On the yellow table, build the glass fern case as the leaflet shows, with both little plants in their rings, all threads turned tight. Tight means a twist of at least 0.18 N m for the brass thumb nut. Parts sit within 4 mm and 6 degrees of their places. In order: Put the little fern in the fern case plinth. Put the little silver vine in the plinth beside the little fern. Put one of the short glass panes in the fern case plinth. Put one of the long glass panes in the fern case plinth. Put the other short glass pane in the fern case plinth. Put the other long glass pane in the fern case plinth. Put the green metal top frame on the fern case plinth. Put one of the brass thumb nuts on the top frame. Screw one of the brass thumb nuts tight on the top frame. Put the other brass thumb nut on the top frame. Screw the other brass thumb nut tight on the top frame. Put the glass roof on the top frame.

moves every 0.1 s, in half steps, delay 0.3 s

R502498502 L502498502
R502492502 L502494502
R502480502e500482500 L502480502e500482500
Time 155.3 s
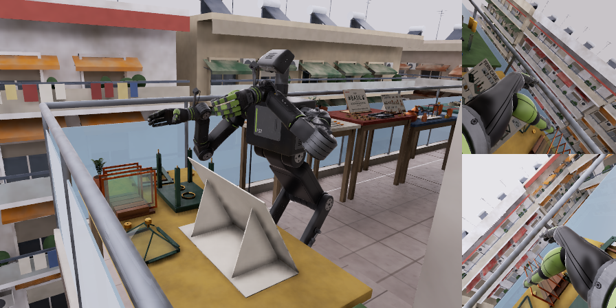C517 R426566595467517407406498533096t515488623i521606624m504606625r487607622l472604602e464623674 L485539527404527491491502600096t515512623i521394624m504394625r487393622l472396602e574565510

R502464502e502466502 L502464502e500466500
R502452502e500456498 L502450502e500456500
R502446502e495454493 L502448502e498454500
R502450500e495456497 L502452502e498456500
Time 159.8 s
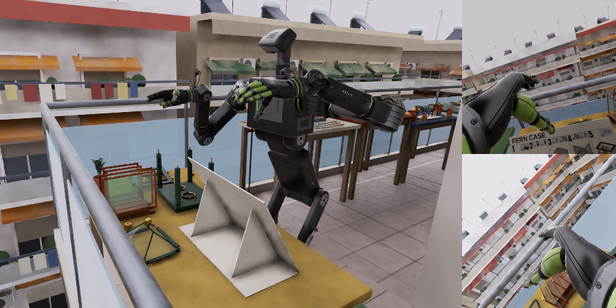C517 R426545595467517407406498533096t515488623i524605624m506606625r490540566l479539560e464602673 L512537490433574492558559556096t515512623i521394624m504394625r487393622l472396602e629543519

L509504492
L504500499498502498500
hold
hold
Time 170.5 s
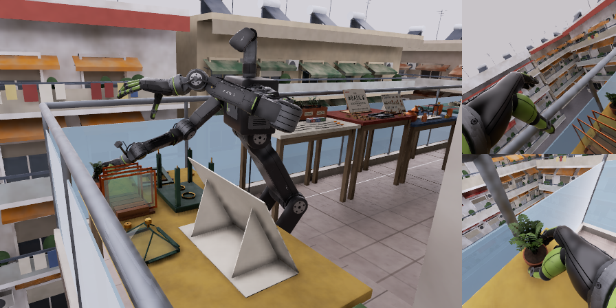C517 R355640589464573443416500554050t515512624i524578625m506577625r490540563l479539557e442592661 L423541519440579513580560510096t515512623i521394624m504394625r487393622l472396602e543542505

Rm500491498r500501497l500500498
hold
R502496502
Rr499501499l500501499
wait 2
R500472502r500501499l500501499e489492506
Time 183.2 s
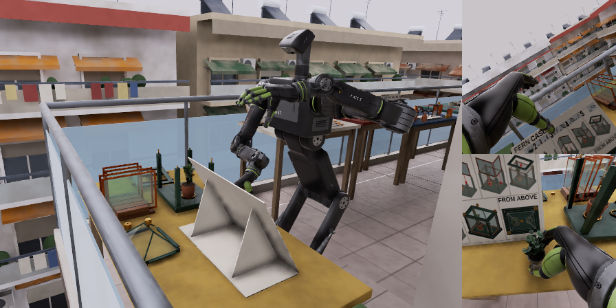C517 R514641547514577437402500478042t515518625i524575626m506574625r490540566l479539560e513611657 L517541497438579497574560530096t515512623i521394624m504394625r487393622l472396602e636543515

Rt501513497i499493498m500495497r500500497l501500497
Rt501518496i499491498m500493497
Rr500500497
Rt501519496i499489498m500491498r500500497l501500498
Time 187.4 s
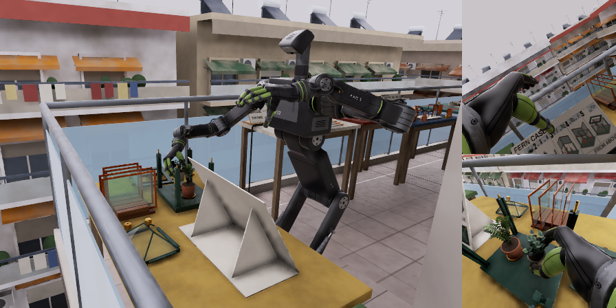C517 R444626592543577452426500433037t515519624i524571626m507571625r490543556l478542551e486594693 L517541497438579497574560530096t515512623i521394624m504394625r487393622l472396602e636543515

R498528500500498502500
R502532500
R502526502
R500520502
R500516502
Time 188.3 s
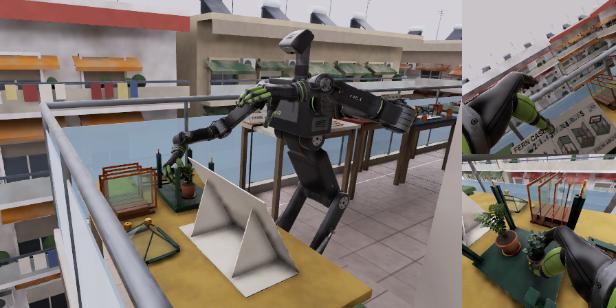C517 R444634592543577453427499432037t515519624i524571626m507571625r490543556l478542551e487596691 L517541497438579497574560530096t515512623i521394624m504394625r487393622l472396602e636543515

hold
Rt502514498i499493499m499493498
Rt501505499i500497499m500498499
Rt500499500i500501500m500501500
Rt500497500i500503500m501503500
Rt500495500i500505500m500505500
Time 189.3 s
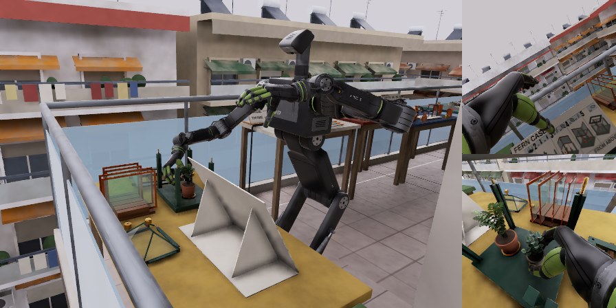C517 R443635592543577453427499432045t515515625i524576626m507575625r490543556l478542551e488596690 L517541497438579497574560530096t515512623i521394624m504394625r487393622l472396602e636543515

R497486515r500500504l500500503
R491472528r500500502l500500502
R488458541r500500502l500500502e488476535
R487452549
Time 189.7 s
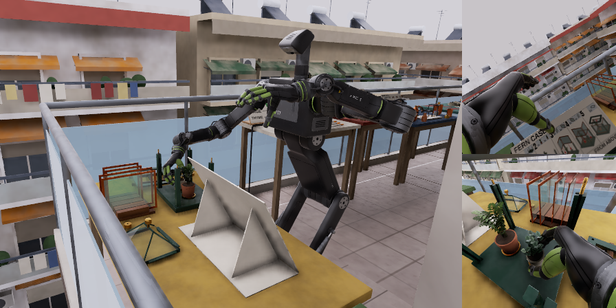C517 R443634592543577453427499432049t515515625i524579626m507579625r490541563l479539557e488596691 L517541497438579497574560530096t515512623i521394624m504394625r487393622l472396602e636543515

R486458543i499500500r500500502
R490470533
R495480517
hold
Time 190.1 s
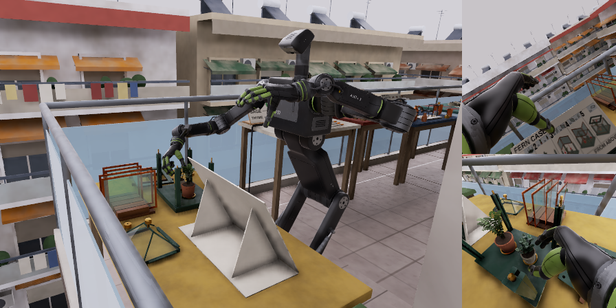C517 R440626601542578453426499432048t515515625i524579626m507579625r490541565l478540559e486592698 L517541497438579497574560530096t515512623i521394624m504394625r487393622l472396602e636542515

hold
hold
hold
hold
R496472509501494504500t500512500i500487500m500488500
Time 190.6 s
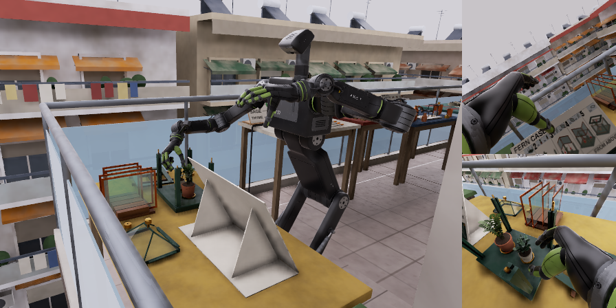C517 R439623604542577453427499432048t515515625i523579626m507579625r490541566l478540559e485590701 L517541497438579497574560530096t515512623i521394624m504394625r487393622l472396602e636542515

R489442516502486508500
R481416520502480510500t500512500i500487500m500487500
R478402523500476512500t500504500m500494500
R477392519501474514500t500504500m500496500
R480392514503470514500t500503499i500497499m500498499r500500499
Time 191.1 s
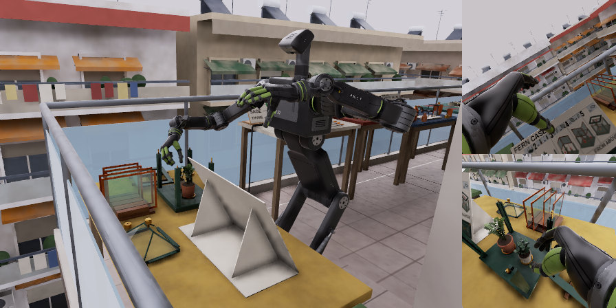C517 R438617605543579456430498429032t515523625i523569626m507570626r490541566l478540559e483588701 L517541497438579497574560530096t515512623i521394624m504394625r487393622l472396602e636542515

R483398505503468516500t500509497i500495498m500496498r500500498l501500499
R485406497501468516500t499501500i500500499m499500500r500499500l501499500 L502498502
R489420488501468516500m500501501
R494432481501468518500i500503501m500502501r500500501l500500501
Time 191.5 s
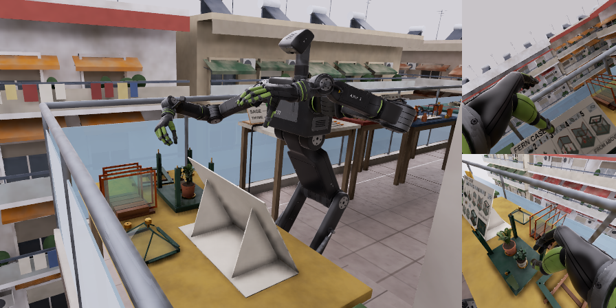C517 R433592610542584467449492415018t516530624i523563625m507563625r490541566l478540559e476577698 L517541497438579497574560530096t515512623i521394624m504394625r487393622l472396602e636542515

R501446473501468518500
R504458469503468518500
R510472466503468518500
R515480462502468520500
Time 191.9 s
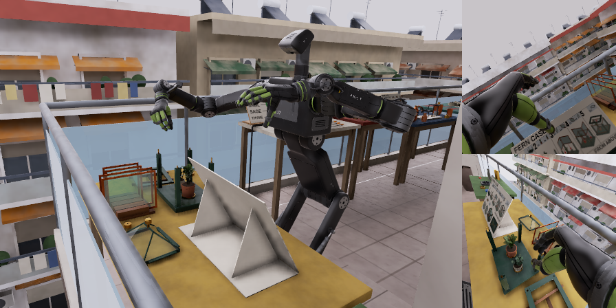C517 R430576606538590478472488405018t515530625i523563625m506563625r490540566l479539559e469566687 L517541497438579497574560530096t515512623i521394624m504394625r487393622l472396602e636542515

R522492467502470520500
R525500473500470518500
R526504487499476515500
R522502498500482510500
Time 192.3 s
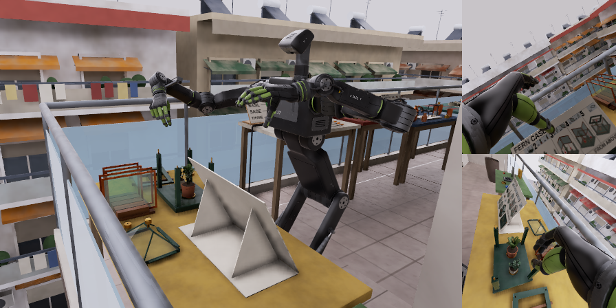C517 R432571600530594487495488401018t515530625i523563625m506563625r490540566l479539560e467558675 L517541497438579497574560530096t515512623i521394624m504394625r487393622l472396602e636542515

R513502504501490506500
hold
hold
hold
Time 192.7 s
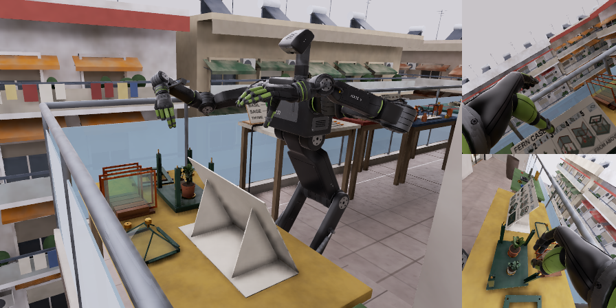C517 R437572595521598493516490402018t515530625i523563625m506563625r490540566l479539560e467558671 L517541497438579497574560530096t515512623i521394624m504394625r487393622l472396602e636542515

B502500500
B509500500
B519500500
B529500500
B537501500
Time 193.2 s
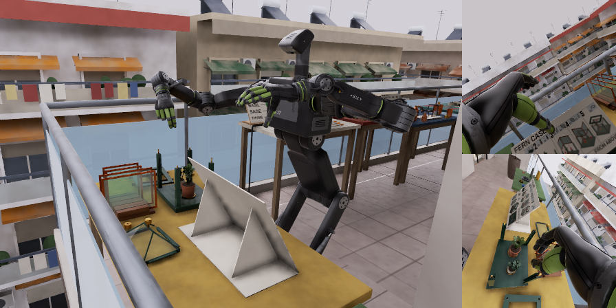C517 R436572595520598493516490402018t515530625i523563625m506563625r490540566l479539560e467558671 L517541497438578497574560530096t515512623i521394624m504394625r487393622l472396602e636542515

B543501500
B547500500
B550500500
B550500500
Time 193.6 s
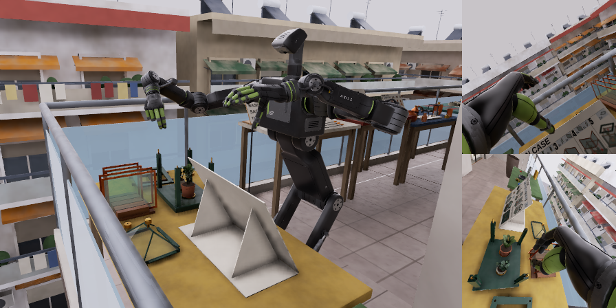C517 R425572588520598493516490402018t515530625i523563625m506563625r490540566l479539560e457558664 L505541489438579497574560530096t515512623i521394624m504394625r487393622l472396602e626542508

B548500500
B545501500
B539501500
B531500500
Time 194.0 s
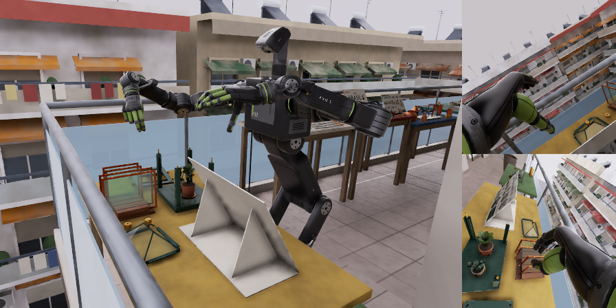C517 R406573575521598493516490402018t515530625i523563625m506563625r490540566l479539560e439558652 L486541476438579497574560530096t515512623i521394624m504394625r487393622l472396602e608542497

B523500500
B513500500
hold
hold
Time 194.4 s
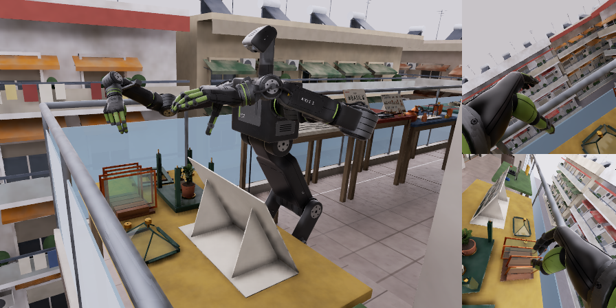C517 R393573566521598493516490402018t515530625i523563625m506563625r490540566l479539560e425558643 L473541467438579497574559530096t515512623i521394624m504394625r487393622l472396602e594542487

hold
hold
hold
hold
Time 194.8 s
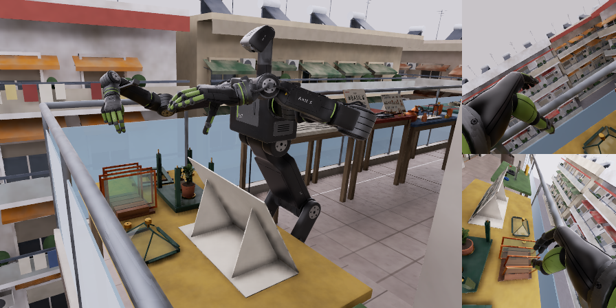C517 R392572566520598493516490402018t515530625i523563625m506563625r490540566l479539560e422558641 L472541467438578497574560530096t515512623i521394624m504394625r487393622l472396602e592542485

hold
hold
R503510504501494504500 L503496506
R502526498500486508500
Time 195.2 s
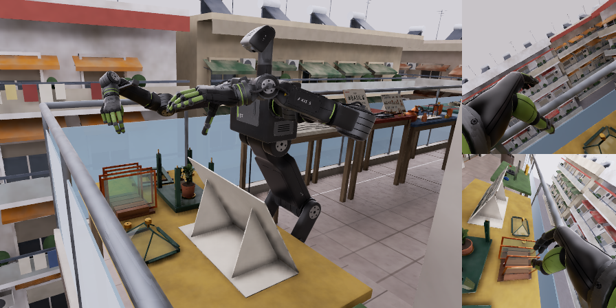C517 R391573565521598493516490402018t515530625i523563625m506563625r490540566l479539560e422558640 L471541466438579497574560530096t515512623i521394624m504394625r487393622l472396602e591542485

R499540494500480510500
R499548494500476512500
R499552494501474514500
R499554496501474516500
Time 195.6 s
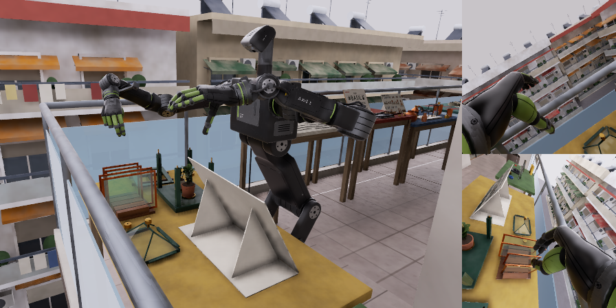C517 R392575565518598494521491403018t515530625i523563625m506563625r490540566l479539560e422559640 L472541467438579497574560530096t515512623i521394624m504394625r487393622l472396602e591542485

R501554496501474514500
R501550496501476514500
R500538498502482512500
R500526498502486508500
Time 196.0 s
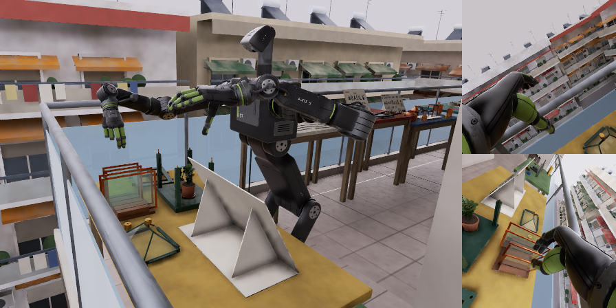C517 R391589563507600499543496410018t515530625i523563625m506563625r490540566l479539560e424561636 L472541466438579497574560530096t515512623i521394624m504394625r487393622l472396602e591542485

R500512502
hold
hold
hold
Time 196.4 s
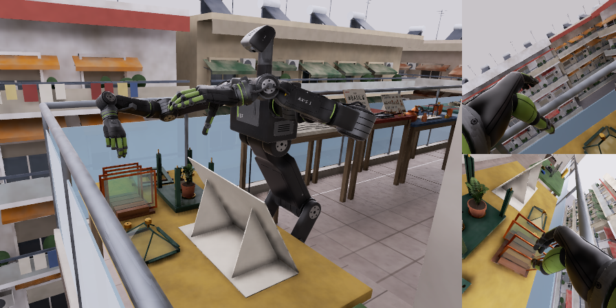C517 R390596562501600500554500416018t515530625i523563625m506563625r490540566l479539560e425562632 L472541466438579497574560530096t515512623i521394624m504394625r487393622l472396602e591542485

R499522496498500500500
R498546492
R501552496
R500546500
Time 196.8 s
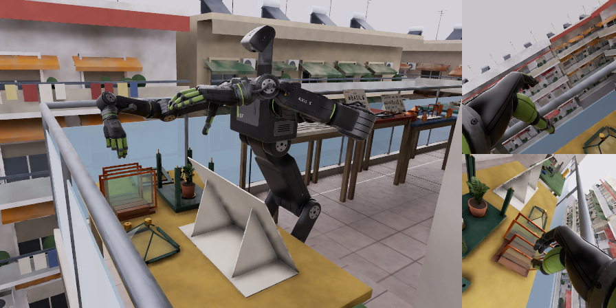C517 R390597562500600500554500416018t515530625i523563625m506563625r490540566l479539560e425563632 L472541467438579497574560530096t515512623i521394624m504394625r487393622l472396602e591542485

R500542502
R503536504
R503520504
hold
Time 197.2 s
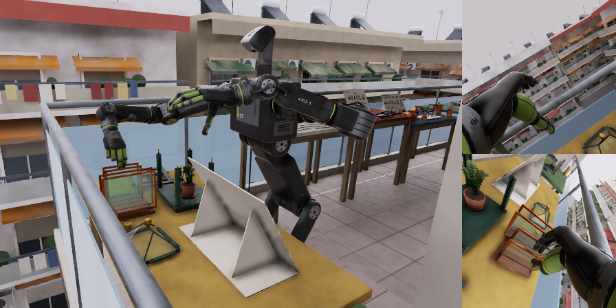C517 R390609561500600500554500416018t515530625i523563625m506563625r490540566l479539560e427566630 L472541466438579497574560530096t515512623i521394624m504394625r487393622l472396602e591542485

hold
Rt500506500i500495500m500495500
hold
Rt500506500i500495500m500495500
Rt500506500i500495500m500495500
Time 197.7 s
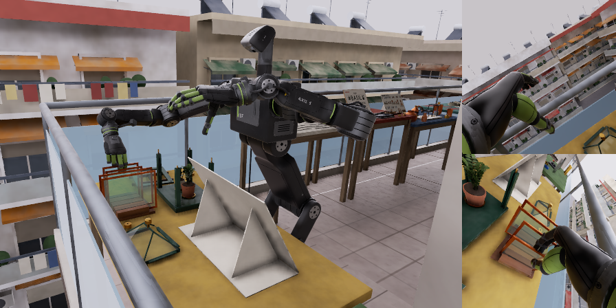C517 R390613561500600500555500416018t515530625i523563625m506563625r490540566l479539560e427568630 L472541467438579497574560530096t515512623i521394624m504394625r487393622l472396602e591542485

Rt500505500i500495500m500495500
Rt500505500i500495500m500495500
Rt500505500i500494500m500495500
Rt502517493i498493497m499493496r500500499l500500499
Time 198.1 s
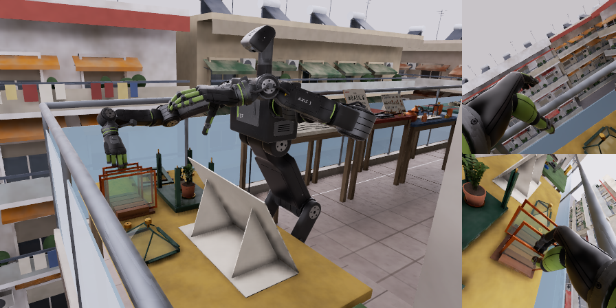C517 R390613561500600500555500416006t515537625i524558626m506557625r490540566l479539560e427568630 L472541466438579497574560530096t515512623i521394624m504394625r487393622l472396602e591542485

Rt505533483i496486493m498486491r500500497l500500497
Rt507544471i495480488m498480486
Rt507542473r500500497l501500497
Ri497479489r500500497l501501498
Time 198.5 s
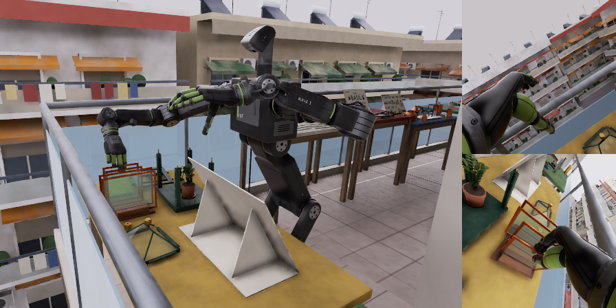C517 R390612561500600500555500416000t515539625i524553626m506553626r490540566l479539560e427568630 L472541467438579497574560530096t515512623i521394624m504394625r487393622l472396602e591542485

Rr500500497l501501498
Rr500500497l500500498
R503494504t506540475r500500497l500500498
hold
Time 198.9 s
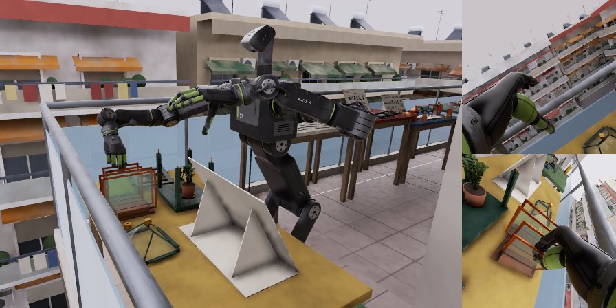C517 R390613561500600500555500416000t515542624i523554625m505554625r490540563l479539556e427569630 L472541466438579497574560530096t515512623i521394624m504394625r487393622l472396602e591542485

Rr500501497l500501498
hold
hold
R501474504r499501499l500501499
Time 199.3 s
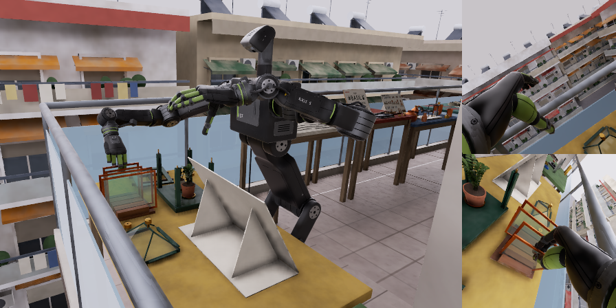C517 R390612561500600499555499416000t515542624i523554625m506554625r490540559l479540553e427569630 L472541467438579497574560530096t515512623i521394624m504394625r487393622l472396602e591542485

R501448504
R501422504
R503404504r500501499e486454501
R503394504
R503394504
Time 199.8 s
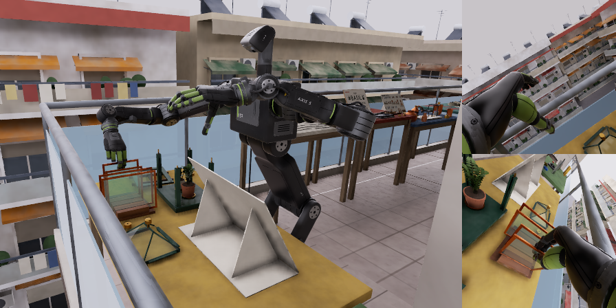C517 R390609561500600499555499416000t515542624i523554625m506554625r490542557l478541552e427567631 L472541466438579497574560530096t515512623i521394624m504394625r487393622l472396602e591542485

R506392501
R513394502
R529400502500502500500
R547408501500504500500
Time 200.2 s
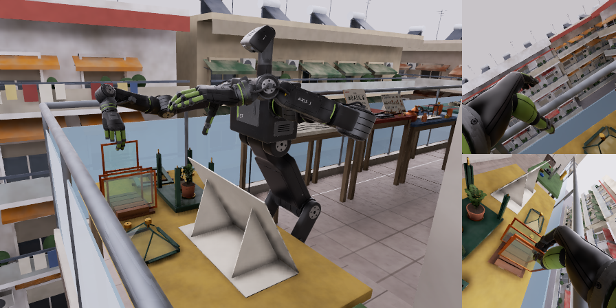C517 R390586561500600499554499416000t515542624i523554625m506554625r490542556l478542551e424557631 L472541467438579497574560530096t515512623i521394624m504394625r487393622l472396602e591542485

R565420502
R580432501502502500500
R588446501e498498509
R596458502e495494517
